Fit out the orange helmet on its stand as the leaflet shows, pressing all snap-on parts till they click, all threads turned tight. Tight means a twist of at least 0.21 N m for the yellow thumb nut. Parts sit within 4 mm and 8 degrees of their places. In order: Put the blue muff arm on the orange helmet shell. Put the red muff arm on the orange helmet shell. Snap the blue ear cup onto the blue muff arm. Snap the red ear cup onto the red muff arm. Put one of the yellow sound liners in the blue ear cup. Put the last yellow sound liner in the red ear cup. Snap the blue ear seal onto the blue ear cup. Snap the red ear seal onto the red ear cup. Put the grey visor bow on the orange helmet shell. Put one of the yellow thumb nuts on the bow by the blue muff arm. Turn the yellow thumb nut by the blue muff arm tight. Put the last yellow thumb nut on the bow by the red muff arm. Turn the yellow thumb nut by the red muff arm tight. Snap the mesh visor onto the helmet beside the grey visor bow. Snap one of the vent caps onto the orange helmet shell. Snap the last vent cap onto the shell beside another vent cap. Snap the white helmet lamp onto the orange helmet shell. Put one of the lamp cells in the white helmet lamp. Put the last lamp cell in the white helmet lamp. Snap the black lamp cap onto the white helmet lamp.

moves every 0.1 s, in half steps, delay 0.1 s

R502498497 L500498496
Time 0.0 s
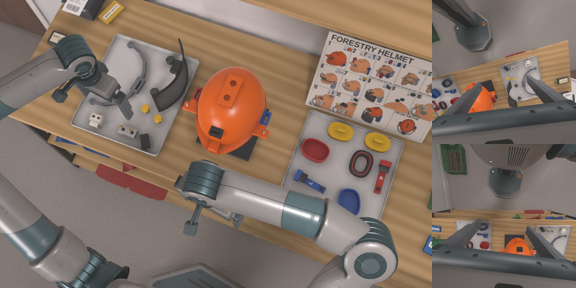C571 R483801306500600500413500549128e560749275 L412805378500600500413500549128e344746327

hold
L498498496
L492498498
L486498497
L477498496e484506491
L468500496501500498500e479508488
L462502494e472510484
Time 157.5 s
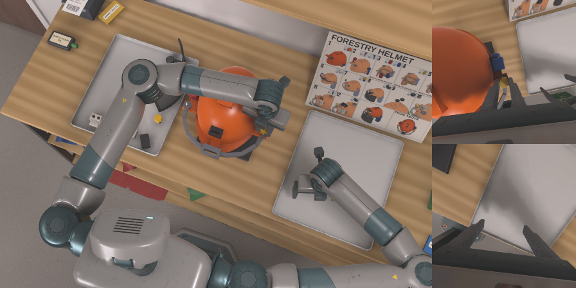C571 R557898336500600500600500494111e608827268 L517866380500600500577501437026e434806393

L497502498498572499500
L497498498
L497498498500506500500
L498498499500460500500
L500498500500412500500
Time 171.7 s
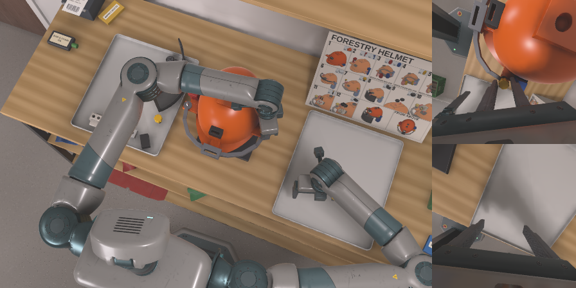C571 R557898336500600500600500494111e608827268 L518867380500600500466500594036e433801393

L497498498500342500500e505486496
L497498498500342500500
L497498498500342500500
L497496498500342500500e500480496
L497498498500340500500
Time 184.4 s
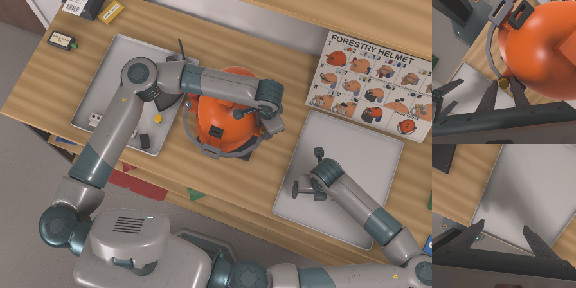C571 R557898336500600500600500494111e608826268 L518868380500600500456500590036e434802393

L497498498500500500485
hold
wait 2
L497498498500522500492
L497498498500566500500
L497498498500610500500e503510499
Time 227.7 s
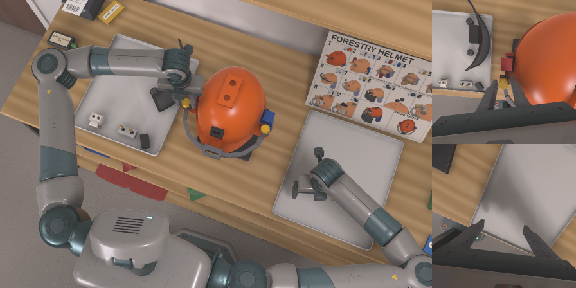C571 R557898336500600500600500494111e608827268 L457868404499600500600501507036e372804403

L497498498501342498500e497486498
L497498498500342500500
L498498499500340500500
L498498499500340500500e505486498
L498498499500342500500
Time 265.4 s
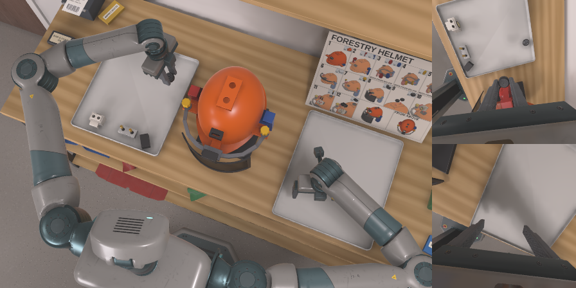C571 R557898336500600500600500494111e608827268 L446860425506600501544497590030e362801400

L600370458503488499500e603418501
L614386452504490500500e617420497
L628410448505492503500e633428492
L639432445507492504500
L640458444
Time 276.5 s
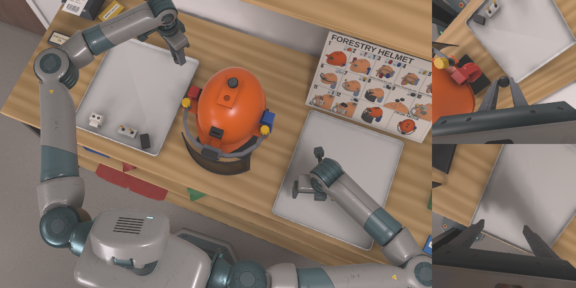C571 R557898336500600500600500494111e608827268 L451864442506600495442508581030e374801403

L567372409502550497500e546434492
L578388402503550499500e559436490
L589412392506544501500e575438489
L595432384507538504500
L598450379509530505500
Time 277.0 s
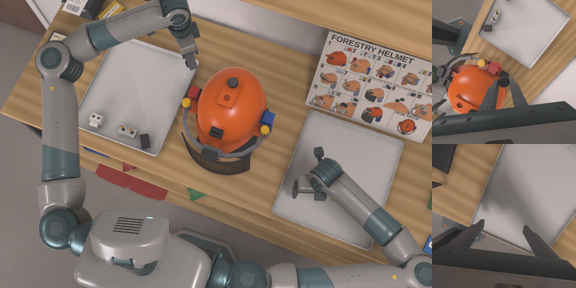C571 R557898336500600500600500494111e608827268 L466842424505600495471506596030e384789401

L596464379507524504500
L585476390507516504500
L575486404504510505500
L559502423
L546516439502502501500e553496491
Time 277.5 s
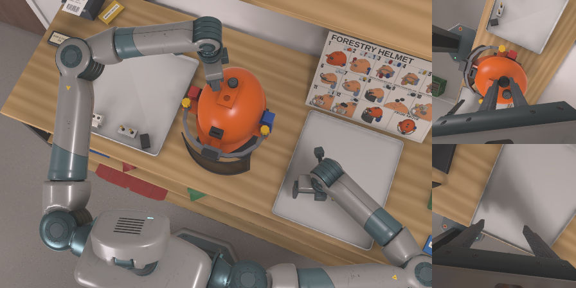C571 R557898336500600500600500494111e608827268 L484836404501600500484500599030e401783398

L529518461
L512512479
L503504490
hold
hold
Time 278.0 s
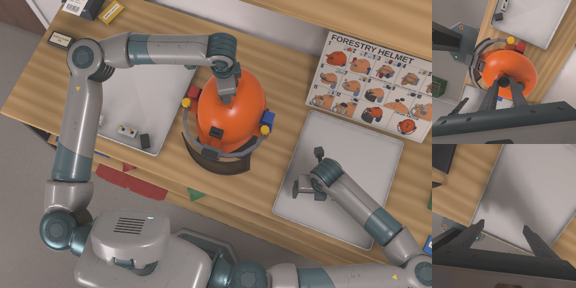C571 R557898336500600500600500494111e608827268 L489839398500600500484500599030e404783398

hold
L498500499500500500490
L501500498
L503502499
L504502500501500498500
L504504500
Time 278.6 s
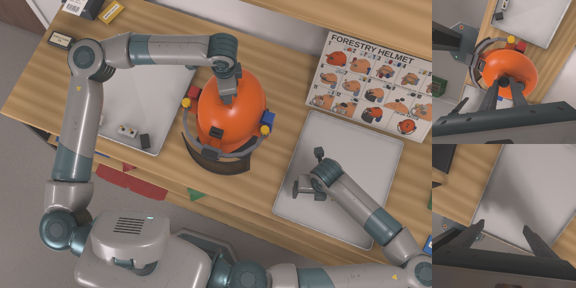C571 R557898336500600500600500494111e608827268 L490839398500600500484500599030e405783398

L503508499
L499510497
L497512498
L497512498
L497514498
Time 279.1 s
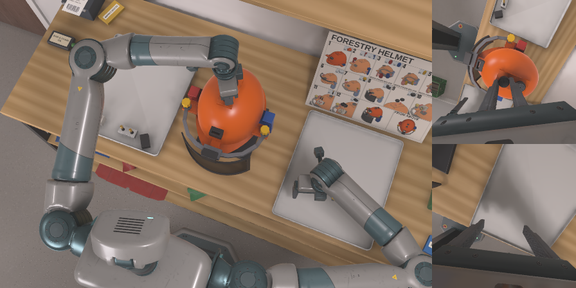C571 R557898336500600500600500494111e608827268 L490841398501600501484499599030e405784398

L499516497
L499514497
L499518497
L499522497498500499500
L499524497
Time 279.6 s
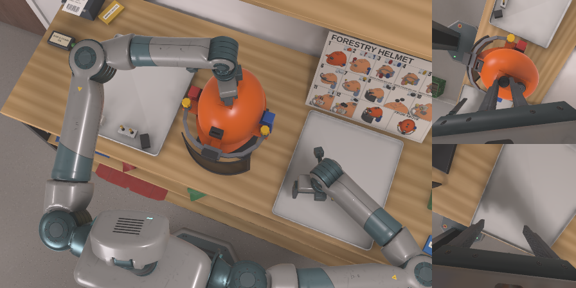C571 R557898336500600500600500494111e608827268 L490842398501600501484499599030e405785398

hold
hold
hold
L499512497
L499504497498500499510
L499502497
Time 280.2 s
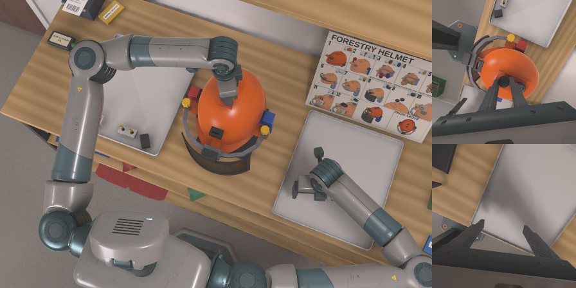C571 R557898336500600500600500494111e608827268 L490842398501600501484500599030e405786398

hold
hold
hold
hold
L497496498
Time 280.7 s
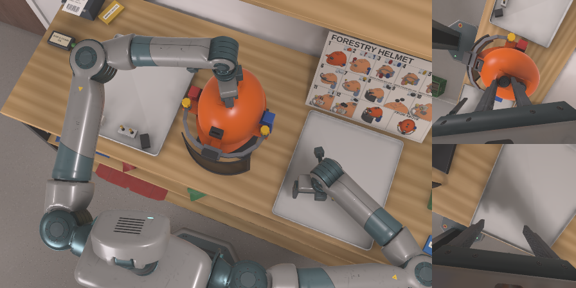C571 R557898336500600500600500494111e608827268 L491843398501600500484500599040e405786399

hold
hold
L494476499500496500500
L483458497500492500500
L447458496499482502500
L404474494499474502519e417480504
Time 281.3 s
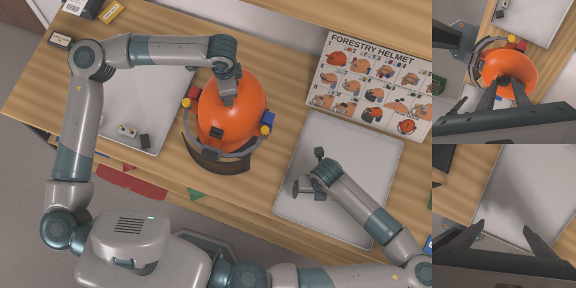C571 R557898336500600500600500494111e608827268 L489838398501600500481500598040e403783398

L363496494501466503500e379490507
L338512494498464503500e354500507
L327524494498464503500e345512502
L324530495498464503500e340520495
L325540497497464505500e338528486
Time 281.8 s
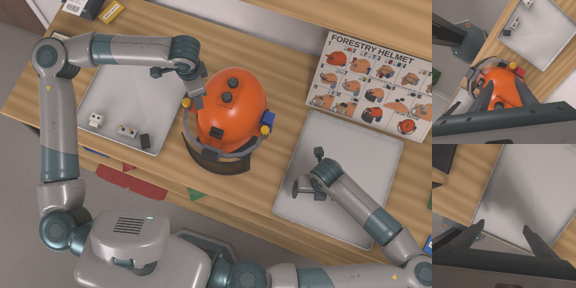C571 R557898336500600500600500494111e608827268 L460840397500600500459500591059e375783398

L325548500497462505500
L328558504497462505500
L332568509500460504500
L338578514500458504500
L342586519500456504500
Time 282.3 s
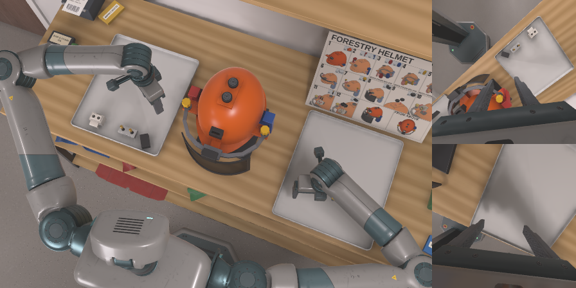C571 R557898336500600500600500494111e608827267 L427852398498600499437499577059e344792392

L351596524500456504500e370564445
L356602527501456503500e380564439
L363608531502456501500e388564434
L367612533503456499500
L368616534503458499500
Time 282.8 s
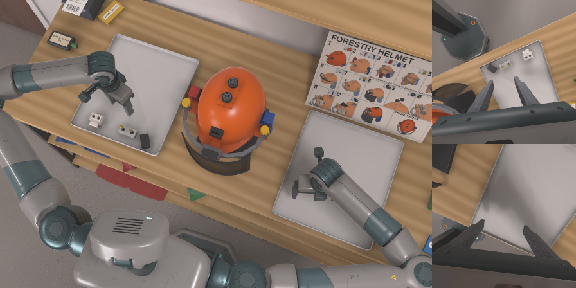C571 R557898336500600500600500494111e608828268 L400872403497600498417499555059e320804380

L370616535504460498500
L375612535504468498500
L378606532504476498500
L395592528504486498500
L412576522
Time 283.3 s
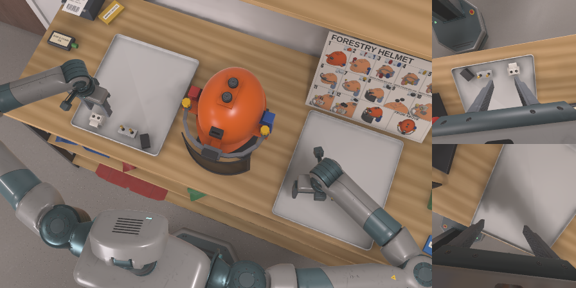C571 R557898336500600500600500494111e608828268 L376893410500600499407500537059e304815365

L442548513
L468526507e488502489
L487508502
hold
hold
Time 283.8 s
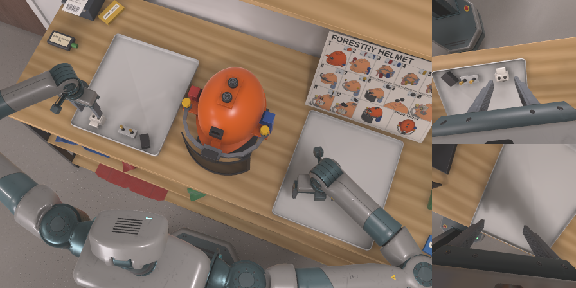C571 R557898336500600500600500494111e608827268 L369900411500600500407500536059e301817361

hold
hold
hold
L501498498
L504498498
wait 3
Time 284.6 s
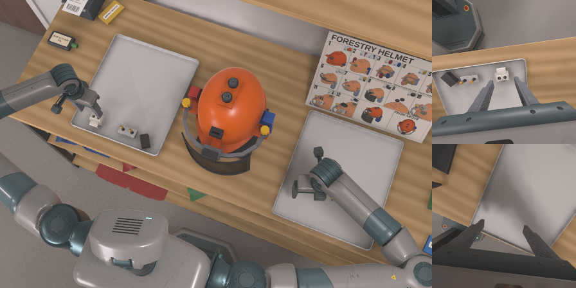C571 R557898336500600500600500494111e608827268 L369900411500600500407500536059e301817362

hold
Re499492502 L505530496e510500515
L511562493e518504521
L511582493e519512522
L507580495
L503556495
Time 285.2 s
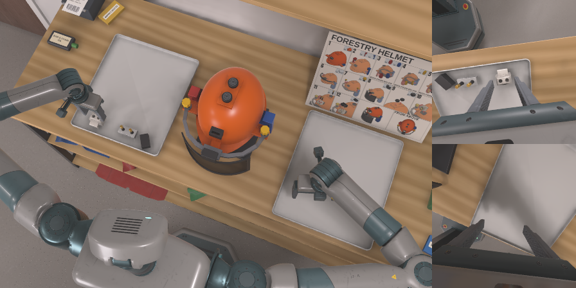C571 R557898336500600500600500494111e608826268 L371910411500600500407500536059e304818364

L500532496
L499514497
L499504497500500500500
hold
L500498500500500500484
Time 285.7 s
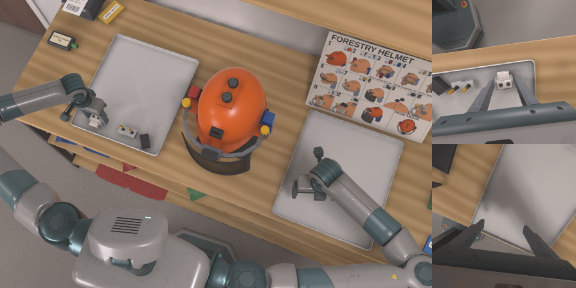C571 R557898336500600500600500494111e608826268 L371914410500600500407500536059e304819365

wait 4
L501498498500500500494
hold
hold
L499474497
L502450497500506500500
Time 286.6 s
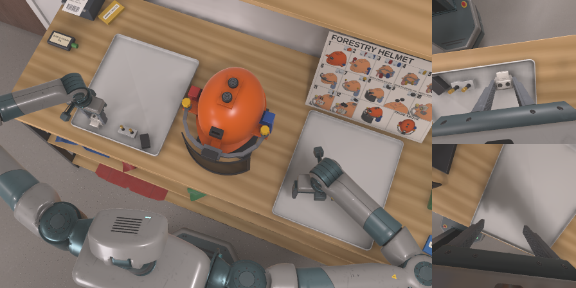C571 R557898336500600500600500494111e608826268 L371914411500600500407500536047e304819365

L519424488499532497500
L542408475499564497500
L569392463498588496500
L591382453498600496500
L606376447498606495500e542458547
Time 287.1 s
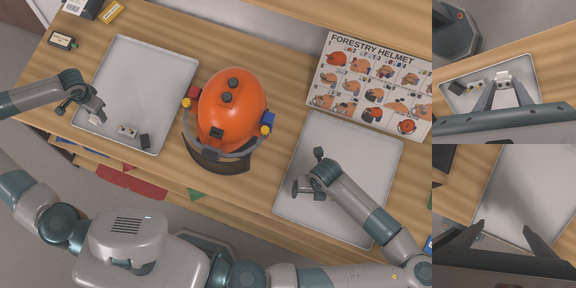C571 R557898336500600500600500494111e608826268 L377899407501600500423501563047e305815366

Re501500503 L615374443498610492500e552450555
L615378443499616493500
L616384446500624491500
L615392448502632492500
L615402450504638493500e591452567
